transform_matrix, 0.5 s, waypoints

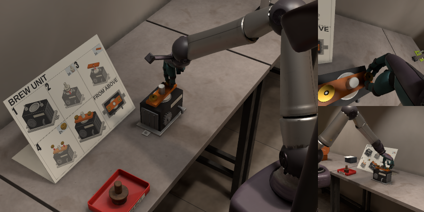R 633 -29 134, 0 0 -100, 89 -45 0, 18, tips 15 31 124, 24 65 125, 6 63 124, -10 40 64, -21 39 57. Base. Camera -382 792 1167, 60 -45 -66, -61 -79 0
matrix: 0.446 0.895 0.004 0.633 0.895 -0.446 0.003 -0.029 0.004 0.003 -1.000 0.134; gripper: 0.018; thumb: 0.015 0.031 0.124; index: 0.024 0.065 0.125; middle: 0.006 0.063 0.124; ring: -0.010 0.040 0.064; little: -0.021 0.039 0.057
base: 0.000 0.000 0.000

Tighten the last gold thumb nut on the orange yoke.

matrix: 0.808 0.590 0.003 0.633 0.590 -0.808 0.003 -0.028 0.004 0.000 -1.000 0.135; gripper: 0.003; thumb: 0.016 0.041 0.121; index: 0.023 0.058 0.123; middle: 0.006 0.060 0.124; ring: -0.009 0.040 0.059; little: -0.020 0.039 0.053
base: 0.000 0.000 0.001
